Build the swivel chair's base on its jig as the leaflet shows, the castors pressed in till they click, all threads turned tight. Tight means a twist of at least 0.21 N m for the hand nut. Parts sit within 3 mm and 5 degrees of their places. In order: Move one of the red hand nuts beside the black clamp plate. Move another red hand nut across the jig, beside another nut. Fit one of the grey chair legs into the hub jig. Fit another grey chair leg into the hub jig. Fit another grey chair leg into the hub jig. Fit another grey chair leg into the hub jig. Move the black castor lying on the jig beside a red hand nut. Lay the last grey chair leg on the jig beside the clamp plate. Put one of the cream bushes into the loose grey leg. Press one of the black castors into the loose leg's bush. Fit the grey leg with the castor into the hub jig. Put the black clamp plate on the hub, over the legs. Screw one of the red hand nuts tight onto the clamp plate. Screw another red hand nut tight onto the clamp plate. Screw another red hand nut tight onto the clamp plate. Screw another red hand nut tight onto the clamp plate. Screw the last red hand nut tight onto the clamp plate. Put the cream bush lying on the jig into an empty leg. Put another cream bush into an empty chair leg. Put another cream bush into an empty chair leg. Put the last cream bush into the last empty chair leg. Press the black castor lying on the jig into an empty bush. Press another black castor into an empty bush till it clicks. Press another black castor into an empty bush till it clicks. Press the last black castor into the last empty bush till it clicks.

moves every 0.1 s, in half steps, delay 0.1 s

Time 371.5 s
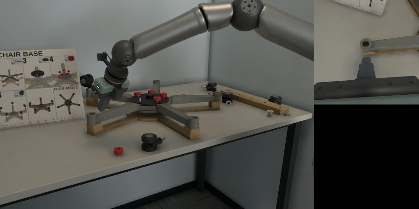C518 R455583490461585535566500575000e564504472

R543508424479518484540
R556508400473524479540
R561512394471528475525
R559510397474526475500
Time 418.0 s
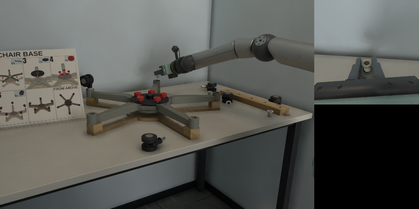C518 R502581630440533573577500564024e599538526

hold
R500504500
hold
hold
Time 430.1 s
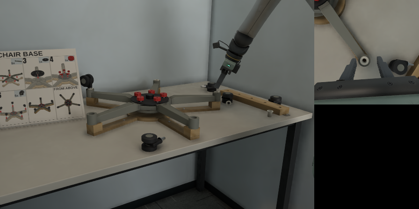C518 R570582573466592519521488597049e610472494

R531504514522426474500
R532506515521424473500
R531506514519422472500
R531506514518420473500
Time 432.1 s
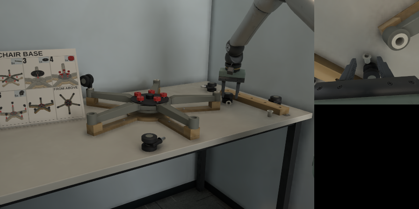C518 R585601582503599513403500526049e604486506

R500534503500500497500
R502524501
R500516500
hold
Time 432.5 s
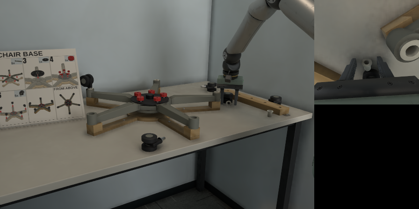C518 R585607582505599513403501526049e602490508

hold
R498500499500500500460
R500500500500500500460
R500500500500500500469
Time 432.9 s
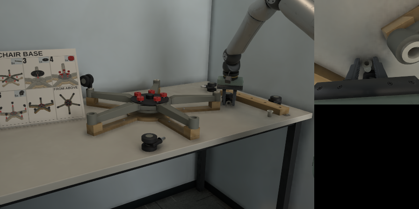C518 R585607582505599513403501526024e602490508

hold
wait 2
R500488500
R500474500
R500456500
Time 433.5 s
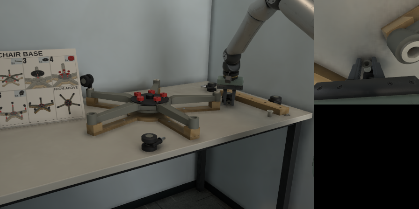C518 R585606582505599513403501526024e602489508

R500444500
R497434497499500502500
R490434494497500503500
R468442482495504509500
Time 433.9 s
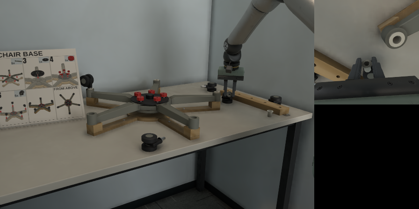C518 R585594582504599513403500526024e604483504

R440456466492510515500
R413468450490516520500
R395478437485518526500
R387484432483518528500
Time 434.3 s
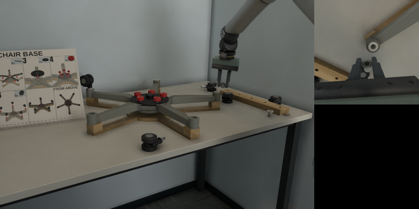C518 R569583573492599507407490535024e605477498

R384488432481518528500
R382492431481518528500
R387494432481518528500
R387496432479518527500
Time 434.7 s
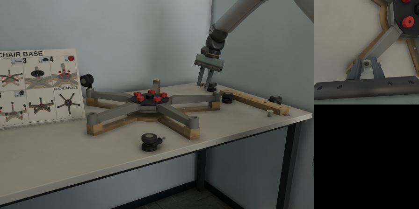C518 R547581559474596497415479548024e603477496

R384498432476518527500
R384498432476518527500
R385496434476518524500
R385496434476516524500
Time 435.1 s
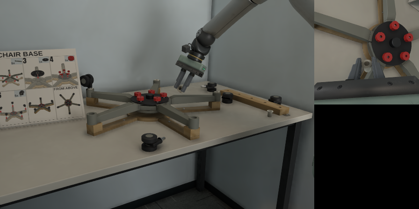C518 R518580542452586484429472565024e598481496

R384496432475516526500
R387496432473516524500
R387494432472514523500
R385496434472512523500
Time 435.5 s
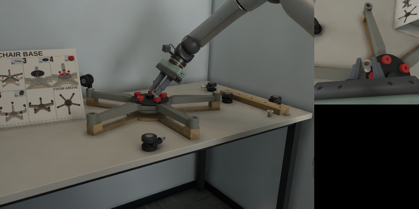C518 R492579527435572475443476578024e591488498

R387496435472512523500
R387494435469512523500
R387494435469512523500
R391496436470510522500
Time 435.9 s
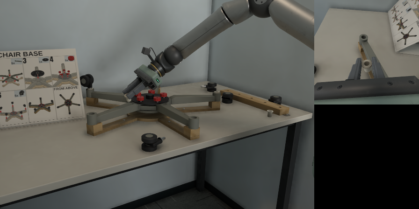C518 R467577512422553467453486587024e582501500

R395498437472510520500
R415508452477508517500
R438518467484504512500
R466522484491502508500
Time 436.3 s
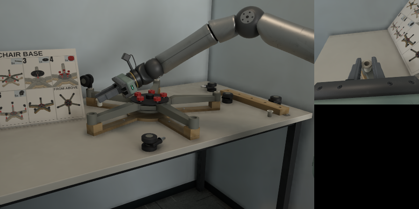C518 R447578500414536462459498591024e573517499

R487522494
R499512502
hold
hold
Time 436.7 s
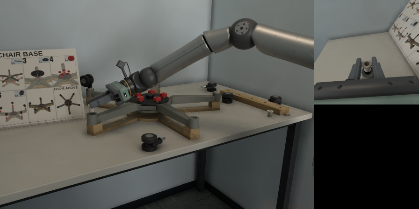C518 R443581498413533462460500592024e572521499

R502502501
hold
R500502500
hold
R499506502
R499510502
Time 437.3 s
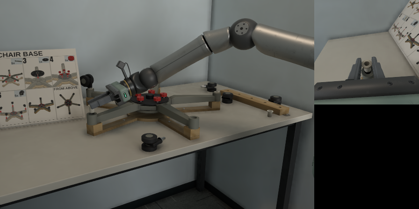C518 R444582498413533462460500592024e572521499

R497512500
R500512500
R500514500
R500516500
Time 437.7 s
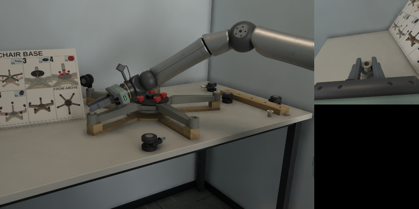C518 R443585498413533462460500592024e571524499

R500514500
R500510500
hold
hold
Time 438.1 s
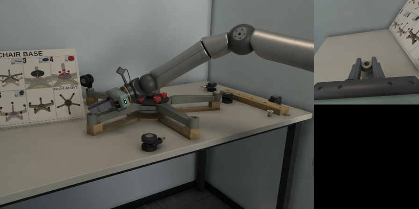C518 R443587498413533462460500592024e571525499

hold
R500500500500500500521
hold
hold
hold
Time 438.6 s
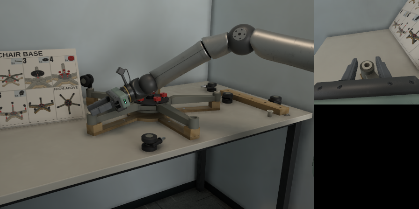C518 R443587498413533462460500592045e571525499

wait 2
R500490500
R504478501
R522470506503500497500
R545470513505500491500
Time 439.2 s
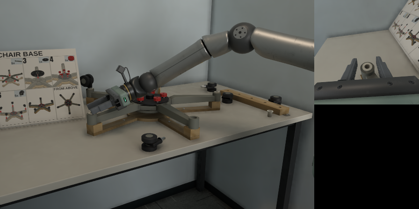C518 R444584498414533462460500592045e573520500

R575478521509498487500
R601492528513498482504
R618500532513498479500
R624502532514496478500
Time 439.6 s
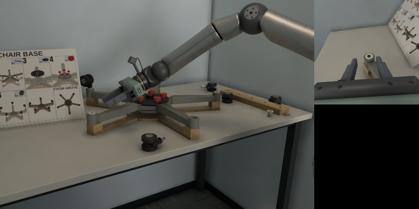C518 R463580503418545465459497591049e585501503

R625504533516494476500
R625504533514496478500
R626506536514496478500
R626504536516494476500
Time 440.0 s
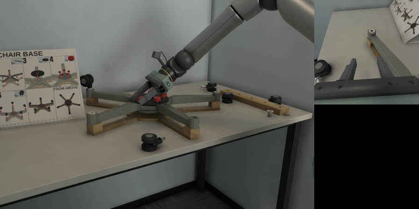C518 R490581511427561469456494590049e597485500

R625504533514494475500
R627504534513494477500
R627504534514494478500
R627504534514496478500
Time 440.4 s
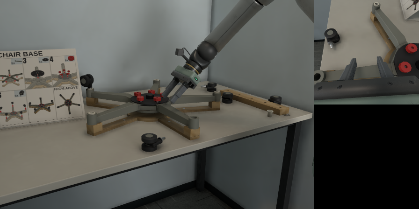C518 R518582519440576474452492587049e607473494

R628502536513496477500
R628502536511494475500
R627502534514494475500
R627502534514494475500
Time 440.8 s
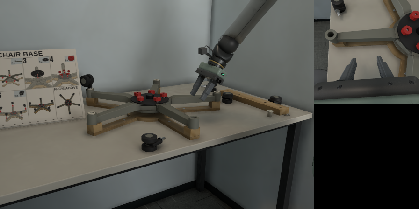C518 R543582525453586480448491585049e613467490

R628502536511494475500
R627502537511494475500
R627500537513492477500
R628500536511492475500
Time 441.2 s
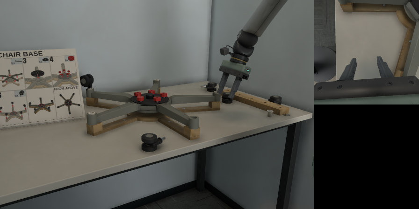C518 R575582534471595488442493581049e621461484

R628500536511494475500
R628500536511494475500
R623498536511494475500
R613500533510494477500
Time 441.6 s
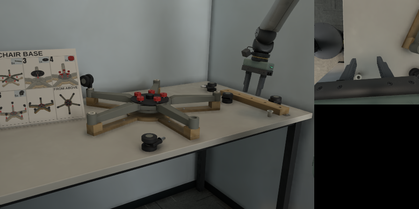C518 R603582542489599495438497578049e625459482

R585500524507496483500
R556500518505498488500
R529500510
hold
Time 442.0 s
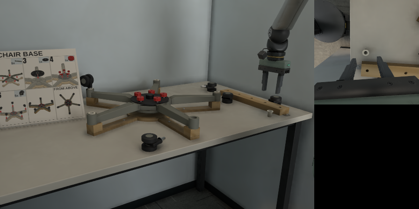C518 R619582546499600500436500577049e627459483

hold
hold
hold
R500512500
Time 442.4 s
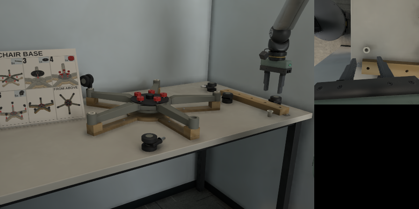C518 R620582546500600500436500576049e627459483

R500528500
R500548500e496518531
R500562500
R503564500
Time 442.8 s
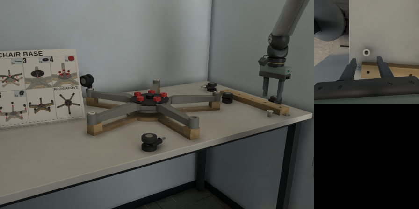C518 R620592546500600500436500576049e625463489

R501558498
R500546500
R500534500
R500522500
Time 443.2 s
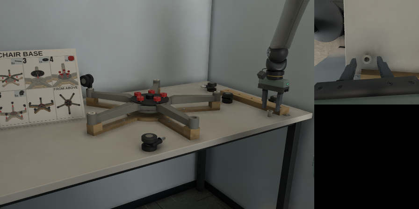C518 R620601546500600500435500576049e623467495

R500514500
R500508500
R502502501
R500500500
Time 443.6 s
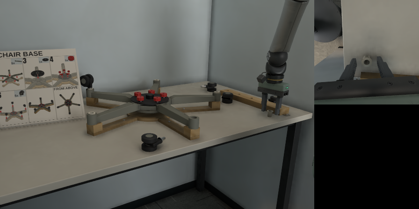C518 R620604546500600500436500577049e623469498

R500500500500500500460
R500500500500500500460
R500500500500500500466
hold
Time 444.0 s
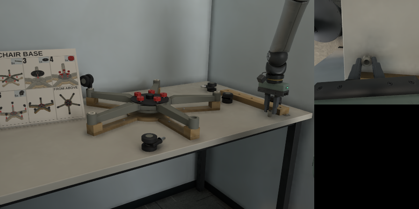C518 R620604546500600500436500577024e623469498

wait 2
R500490500
R497478497500498500500
R484466488500492500500
R466460478500486500500
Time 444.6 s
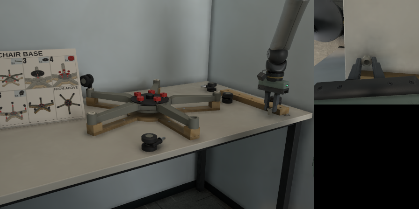C518 R618600545500600500434500575024e623467494

R440464463500476500500
R419470447500468500500
R405476438498462499500
R400478435498460499500
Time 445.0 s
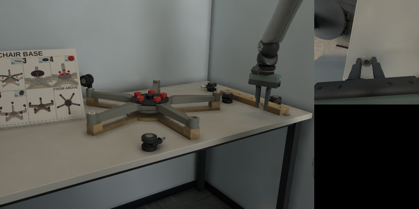C518 R602593535500600500418500557024e619462483

R400478435500460500500
R400478435499458502500
R398478434499458502500
R398478434500460500500
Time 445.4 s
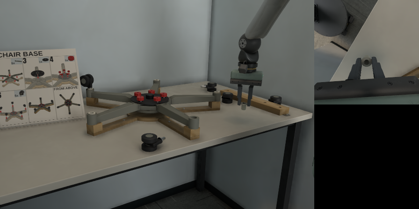C518 R579588520500600500404500528024e614459474

R401478434500460500500
R400478435499458502500
R400480435499458502500
R398480434500460500500
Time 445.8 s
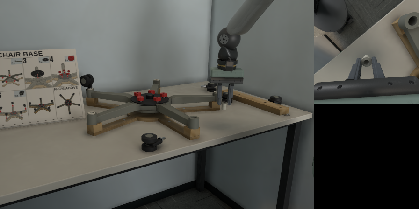C518 R557583505500600500400500497024e608460468

R401480437500460500500
R408484441499462502500
R428498452499470502500
R447510467500480500500e471516506
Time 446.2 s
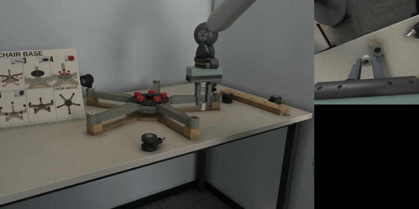C518 R537580493500600500405500469024e600463466

R471518482500490500500
R491518495
R498510499
hold
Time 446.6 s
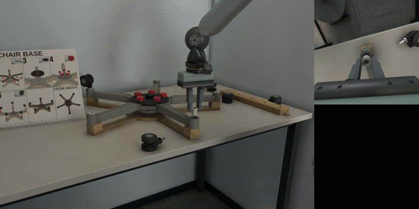C518 R533583490500600500406500465024e597465467

R502502501500498500500
hold
R500500500
hold
R500500500
R500502500
